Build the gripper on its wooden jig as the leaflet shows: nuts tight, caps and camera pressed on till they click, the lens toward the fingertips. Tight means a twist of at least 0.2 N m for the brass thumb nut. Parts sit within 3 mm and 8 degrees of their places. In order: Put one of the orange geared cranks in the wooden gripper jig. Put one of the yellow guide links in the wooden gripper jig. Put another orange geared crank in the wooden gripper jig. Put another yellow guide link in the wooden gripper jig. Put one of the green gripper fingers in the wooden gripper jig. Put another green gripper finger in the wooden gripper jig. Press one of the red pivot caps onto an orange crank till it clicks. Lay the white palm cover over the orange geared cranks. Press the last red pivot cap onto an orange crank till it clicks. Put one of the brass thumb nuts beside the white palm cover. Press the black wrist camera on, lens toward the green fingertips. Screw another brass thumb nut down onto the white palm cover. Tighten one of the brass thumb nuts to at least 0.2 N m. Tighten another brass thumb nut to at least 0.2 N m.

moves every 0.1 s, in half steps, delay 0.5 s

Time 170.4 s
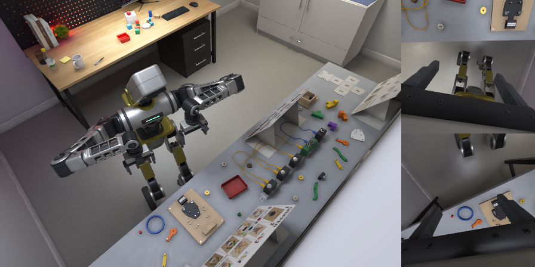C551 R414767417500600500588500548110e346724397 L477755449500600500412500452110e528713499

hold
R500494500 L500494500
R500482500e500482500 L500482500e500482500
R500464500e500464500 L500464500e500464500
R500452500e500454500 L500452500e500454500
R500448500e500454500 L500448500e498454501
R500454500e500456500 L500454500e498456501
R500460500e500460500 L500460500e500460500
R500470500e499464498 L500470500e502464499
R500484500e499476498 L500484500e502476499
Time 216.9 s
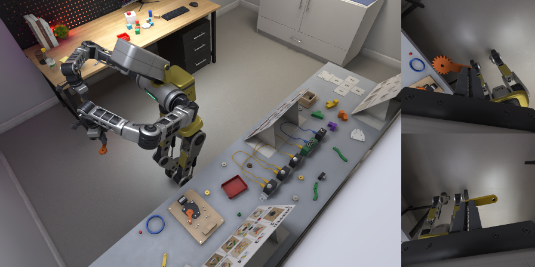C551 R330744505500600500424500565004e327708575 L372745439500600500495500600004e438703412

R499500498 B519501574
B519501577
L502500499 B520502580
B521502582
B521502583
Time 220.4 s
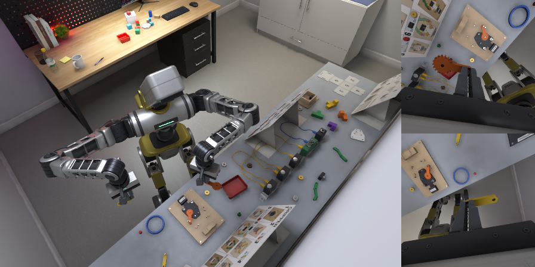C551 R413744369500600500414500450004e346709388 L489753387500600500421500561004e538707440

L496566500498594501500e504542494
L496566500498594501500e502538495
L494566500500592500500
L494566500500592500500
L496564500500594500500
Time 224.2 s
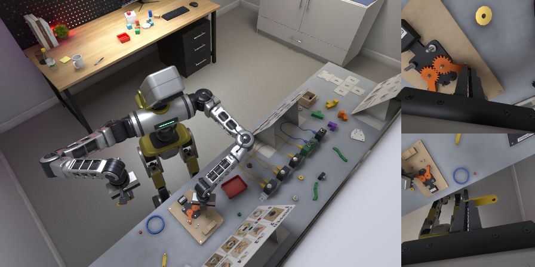C551 R414745369500600500413500450004e347709388 L486821387500600499599500488007e536746435

R597576513499524498500e585500464 L514426510500490500500e521456511
R599576514501524497500e591504468 L525424521502480499517e529454521
R598578516501524497500 L540422532502468499500e542454538
R596578515499524498500 L554420542500460500500
R597578515499524498500 L563414547500454500500
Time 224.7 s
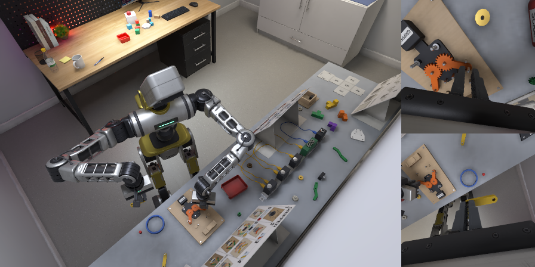C551 R432759371500600500407500463004e360709380 L486812387500600499599500489013e538741436

R599578514499524498500 L567410552503450501500
R597578513499524498500 L567408552503450501500
R597576513499522498500 L567410554502450499500
R595574513499522498500 L567410554502448499500e532460578
R588570512497522499500 L567408552502448499500e524460576
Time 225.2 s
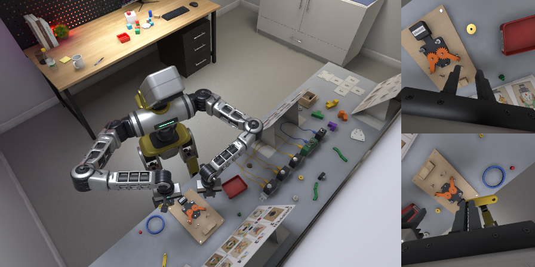C551 R458781375500600500401500485004e387713373 L498790396500600499598500519030e549729447

R569564508497518499500 L567408552502450499500
R551558504499512498500 L567412552503450501500
R530552501499508498500 L560420546501454502500
R513548500 L551432539502462499500
R504536499 L536450527502474499500
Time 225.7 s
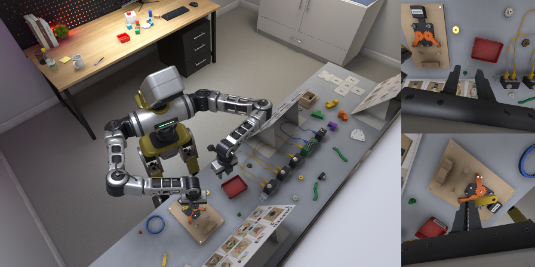C551 R483801379500600500400500506004e414725375 L516766410500600499578501562030e559719468

R500522500 L521470516502484499500
L509488507502492499500
L503496503
R499500498
hold
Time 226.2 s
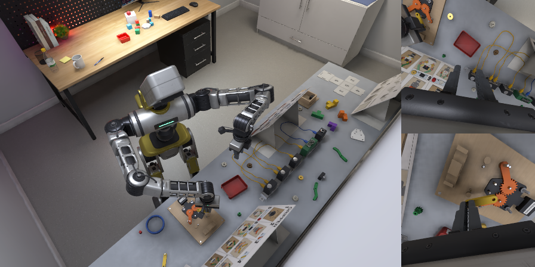C551 R490814380501600499401501512004e422734379 L530747421500600500552500586030e562715483

hold
R499504498
R499508496501500502500
R499510498
R500510500
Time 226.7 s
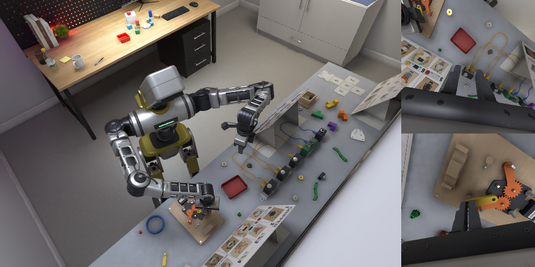C551 R490816380501600499401501512004e422735379 L531744423500600500547500588030e562714483

R500510500
R500512500
R500512500
R500512500
R500512500
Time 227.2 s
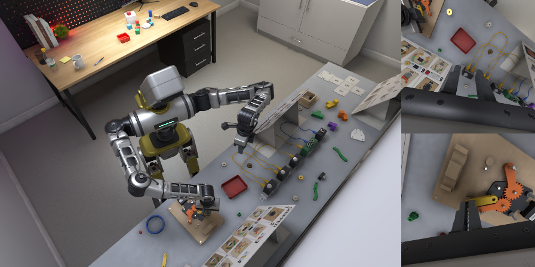C551 R490818379500600500401500512004e423736379 L531744423500600500547500588030e562714483

R500510500
hold
hold
R500500500500500500510
R500500500500500500509
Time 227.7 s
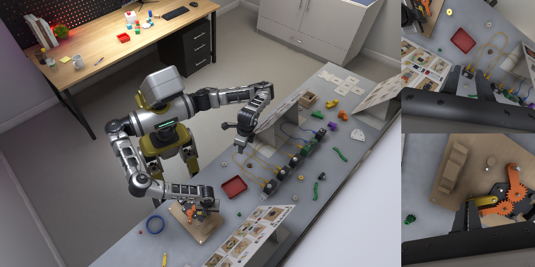C551 R490821379500600500401500512004e423738380 L531744423500600500547500588030e562714483

hold
hold
hold
R500490500
R500478500
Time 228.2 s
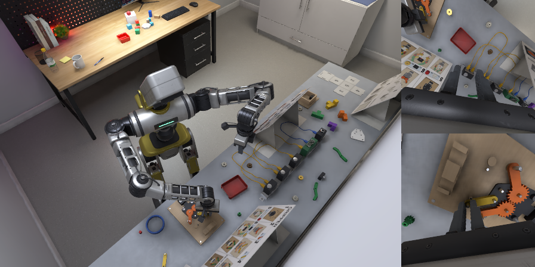C551 R490821379500600500401500512013e423739380 L531744423500600500547500588030e562714483

R499458498
R496442495500504500500
R480442482500516500500
R465456468500530500511
R440476448501548502500
R423490431503566501500
R410498421502576499500e419484477
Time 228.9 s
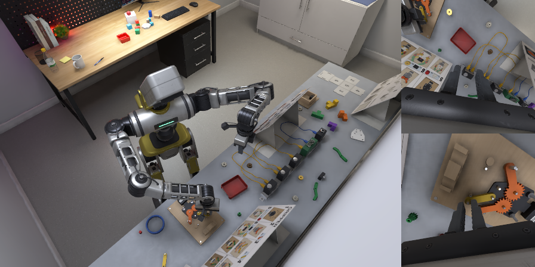C551 R490815379500600499401500512013e422734378 L531744423500600500547500588030e562714483

R406498416500580500500
R404498415501580502500
R404498415501580502500
R404500416500580500500
R408500419500576500500
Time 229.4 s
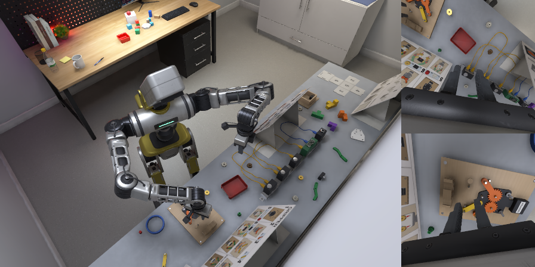C551 R473806364500600500419500559024e405728373 L531744423500600500547500588030e562714483

R423504433500564500500
R442512449500548500500
R465526468501530502500
R484538485501514502500
R496536495498504501500
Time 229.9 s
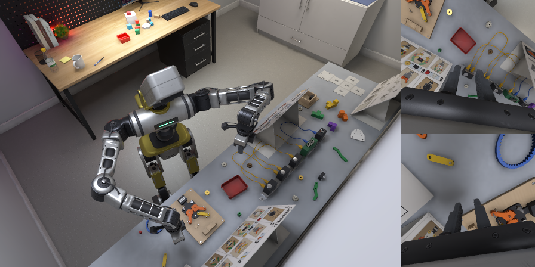C551 R450806344500600500474500597024e386727371 L531744423500600500547500588030e562714483

R499524498
R500512500 L500500500
hold
hold
R501506502
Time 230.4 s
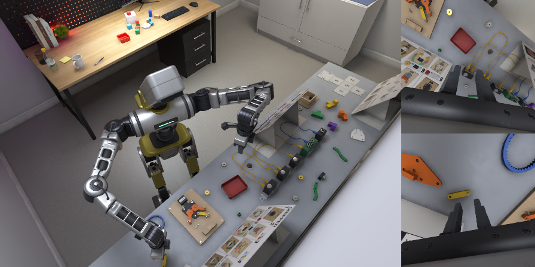C551 R438813334500600500506500600024e383731371 L531744423500600500547500588030e562714483

R501512502
R500524500
R502534499
R501540502
R501536502
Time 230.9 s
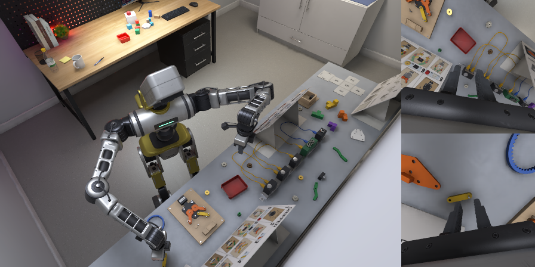C551 R438815333500600500506500600024e383732371 L531744423500600500547500588030e562714483

R500528500
R500518500
hold
hold
R500500500502500499476
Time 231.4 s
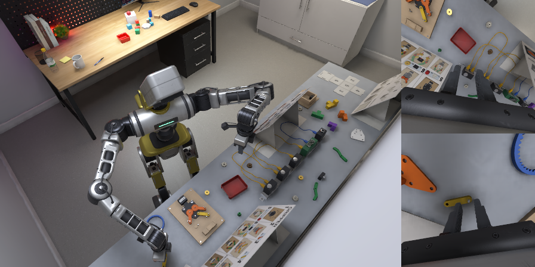C551 R438824334500600500506500600024e385737371 L531744423500600500547500588030e562714483

hold
hold
R500500500
hold
hold
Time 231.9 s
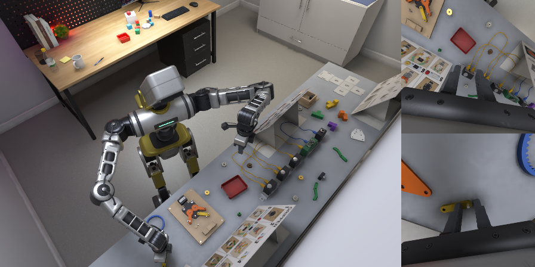C551 R438826334500600500506500600006e386738371 L531744423500600500547500588030e562714483

R500488500
R500474500
R502450499e489462500
R503432501500498500500e489456498
R505428502500488500500
R510440509500474500500
R517462517501452502500
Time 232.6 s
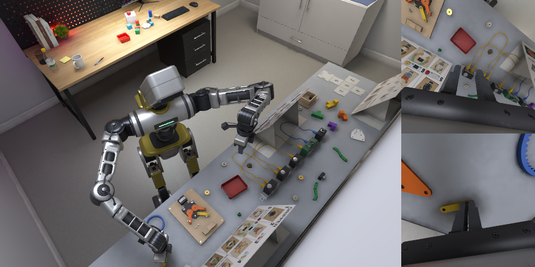C551 R438823334500600500506500600004e385737371 L531744423500600500547500588030e562714483

R526482522501434502500
R531494527500420500500
R534498528500414500500
R535500530500412500500
R535500530500410500500
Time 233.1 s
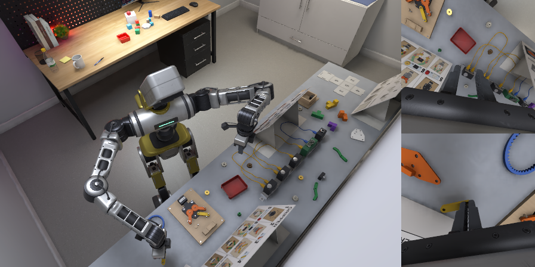C551 R440808335500600500492500600004e383728371 L531744423500600500547500588030e562714483

R533502530500410500500
R535500530499410498500
R535500530499410498500e522498500
R535500530500410500500
R535500530500410500500
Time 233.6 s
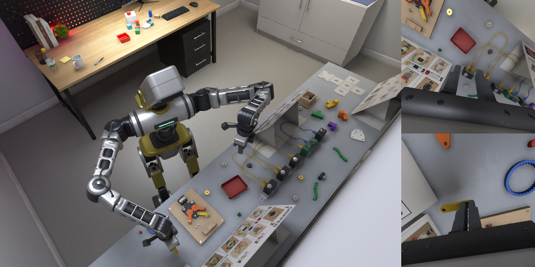C551 R450807343499600500419499559004e387728371 L531744423500600500547500588030e562714483

R535500530500410500500
R534500528500410500500
R535500530500410500500
R535500530500410500500
R535500530500410500500
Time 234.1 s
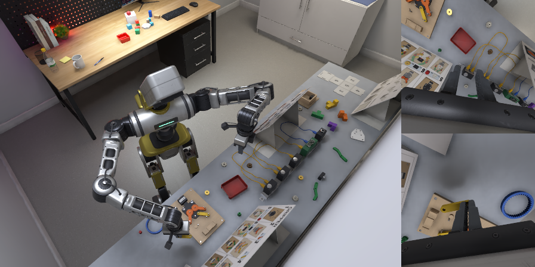C551 R458807351499600500401499487004e394729371 L531744423500600500547500588030e562714483

R532500528500412500500
R531502527500418500500
R526508522500432500500
R518516514500450500500
R510530509500472500500
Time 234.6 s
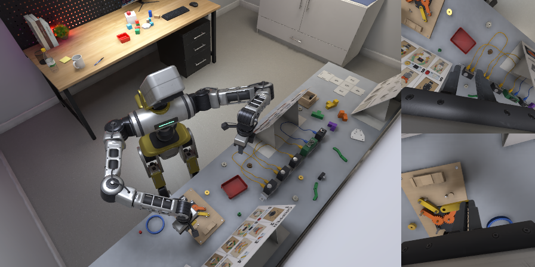C551 R467807358499600500444499417004e401730372 L531744423500600500547500588030e562714483

R504540505500488500500e512512504
R503534501e510512503
R502522499
R498512501500500500500
hold
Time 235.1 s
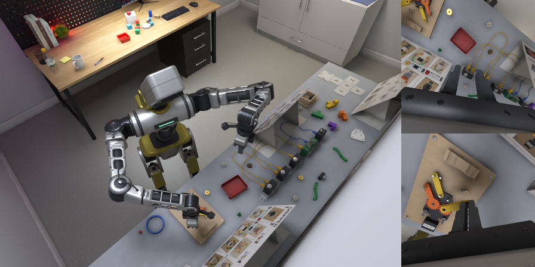C551 R474809364499600499502499400004e406734373 L531744423500600500547500588030e562714483

hold
hold
hold
R499502498
R500506500500498500500
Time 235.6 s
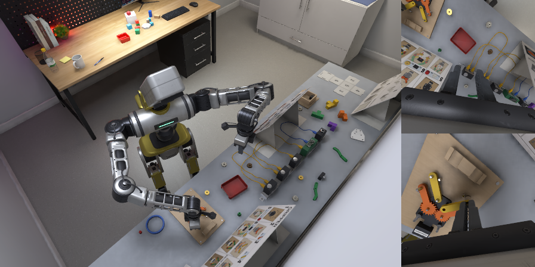C551 R475816365499600499505499400004e408736373 L531744423500600500547500588030e562714483

R500508500
R500510500
R500512500
R500512500
R500512500
R500512500
R500512500
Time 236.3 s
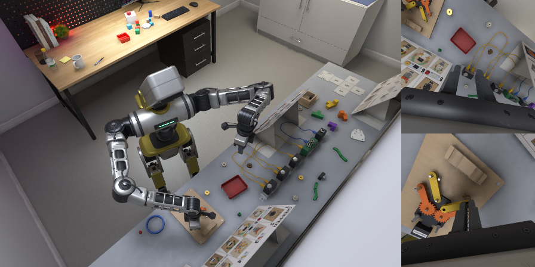C551 R474817365499600499506499400004e408737373 L531744423500600500547500588030e562714483

R500510500
hold
hold
hold
R500500500500500500510
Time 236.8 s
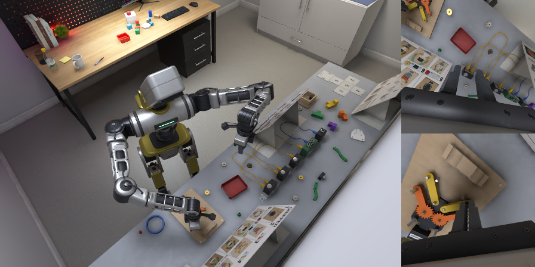C551 R474820365499600499506500400004e409739374 L531744423500600500547500588030e562714483

R500500500500500500509
hold
hold
R500496500
R500484500
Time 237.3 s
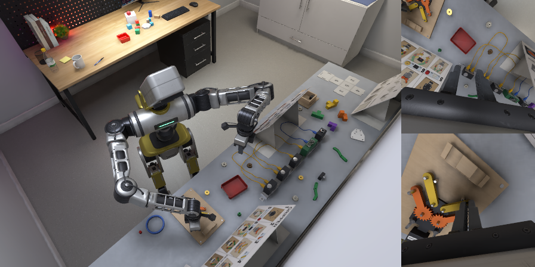C551 R474821365499600499506499400014e409739374 L531744423500600500547500588030e562714483

R500468500
R500446500
R492432501
R477424500
R458422501500500500517
R437420502
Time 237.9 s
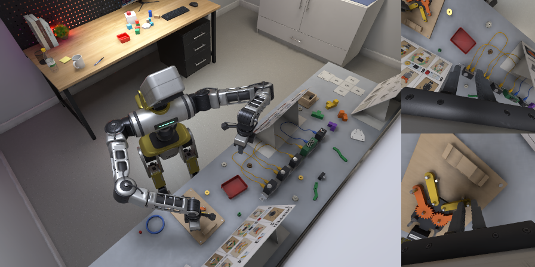C551 R474818365499600499506499400013e408737373 L531744423500600500547500588030e562714483

R422418504
R416414504
R412412505e408450511
R410410506
R410410506
